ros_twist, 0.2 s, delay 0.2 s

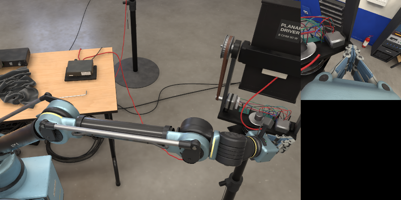R -55 -1073 1085, 25 -88 -40, -96 -27 0, 0. Camera -595 -566 1887, 70 -9 -71, -13 -99 0

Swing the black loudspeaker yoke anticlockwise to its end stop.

twist: {linear: {x: 0.029, y: -0.030, z: -0.001}, angular: {x: -0.07, y: 0.01, z: 0.03}}
gripper: {position: 0.000}
